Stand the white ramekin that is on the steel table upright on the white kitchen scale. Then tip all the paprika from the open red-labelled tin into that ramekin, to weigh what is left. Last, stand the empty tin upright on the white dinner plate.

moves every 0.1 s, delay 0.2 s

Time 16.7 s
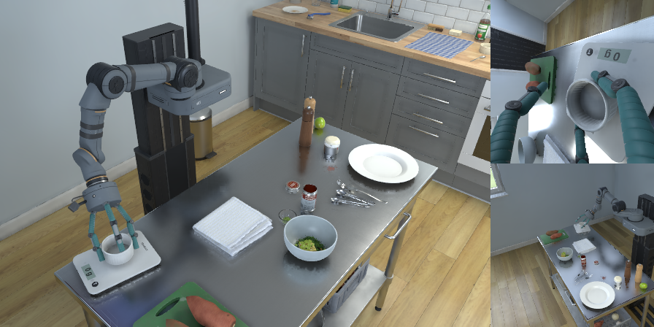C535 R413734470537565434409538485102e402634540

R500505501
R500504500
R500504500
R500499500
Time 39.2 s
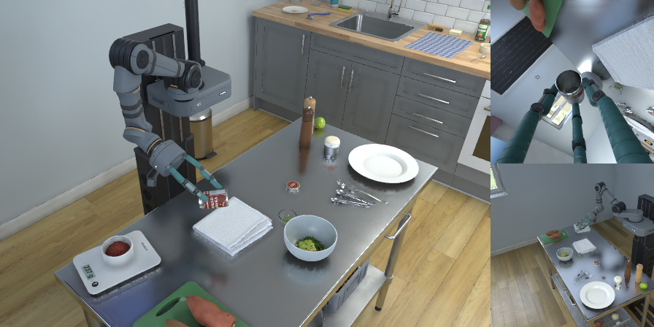C535 R478705501576543451466590526056e421615540

R543503514491485508500
R542502515490486508500
R541503516490486508500
R541503517490486507500
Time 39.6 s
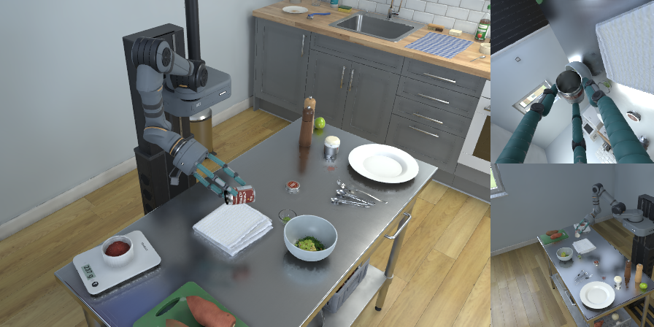C535 R497706507580547463451587504056e436613539

R542502517489485506500
R542503518489485506500
R541503519489486506500
R541503521489486506500
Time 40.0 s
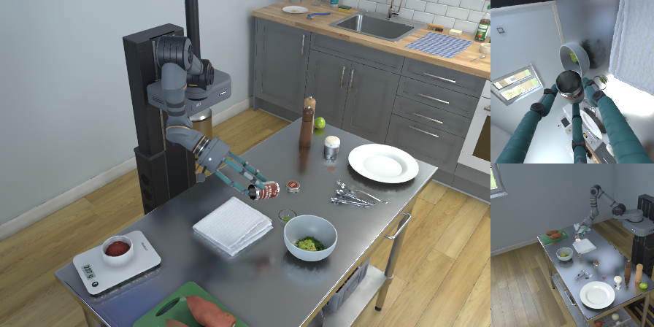C535 R515707515582550473444580479056e452612540

R540503521489486506500
R540503522488486505500
R540503523488486505500
R540503524488486504500
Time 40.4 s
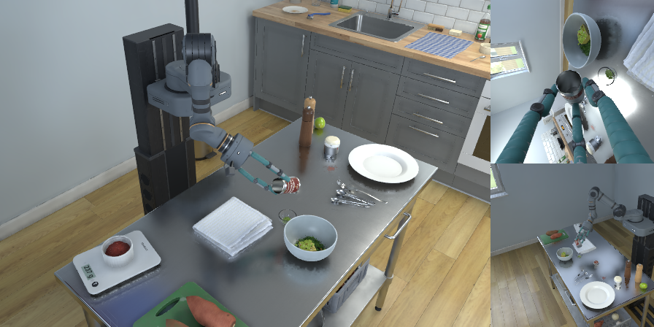C535 R533709524582554482445569454056e469611543

R540503525488486504500
R539503525487486504500
R540503526487486503500
R540504528487486503500
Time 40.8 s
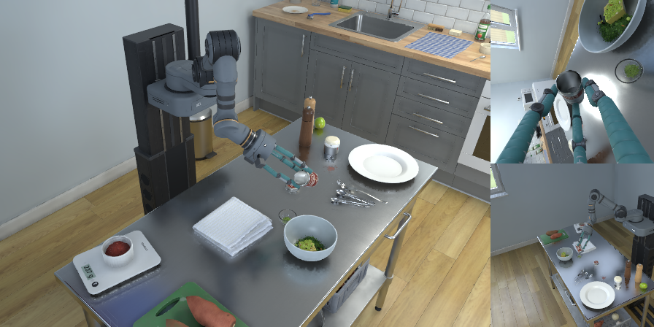C535 R550710535582556490453555431056e485610549

R539504529487486503500
R538504529487487503500
R538504530487487502500
R538504531487486502500
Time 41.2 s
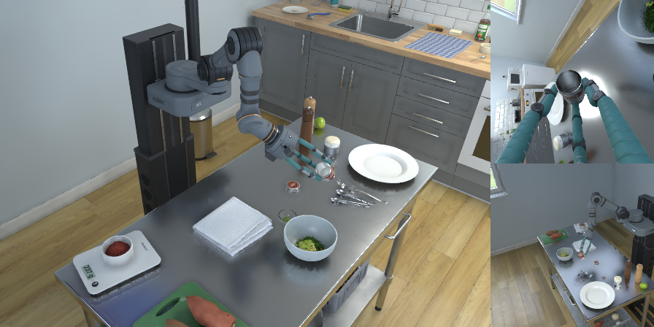C535 R568712547581559496468538413056e501611558

R538503532487486502500
R539503533487487501500
R539504533487487501500
R538504533486487501500
